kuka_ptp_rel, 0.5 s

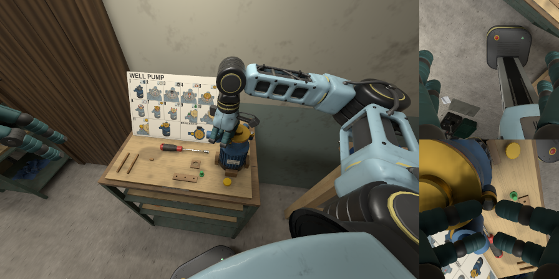R joints 91 60 -83 119 95 -97 -69, 411 -215 1006, -1 0 -100, -62 79 0, 10, tips 19 -13 109, 19 13 109, -19 11 107, -19 -11 107. L joints 152 49 -116 109 -46 100 -35, 362 196 1205, 0 0 -100, 0 -100 0, 112, tips 19 66 131, 19 -66 131, -19 -66 131, -19 66 131. Torso joints 694. Base. Head -24 49. Camera 125 -32 1391, 60 -27 -75, -41 -91 0

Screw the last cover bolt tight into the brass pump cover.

R: PTP_REL {A1 -0.99, A2 1.62, A3 1.33, A4 4.34, A5 0.15, A6 -0.55, A7 -57.00}
R: GRIP(11.0)
R: SET_middle({middle_x 0.0, middle_y 0.1, middle_z 1.6})
R: SET_ring({ring_x 0.0, ring_y -0.5, ring_z 1.6})
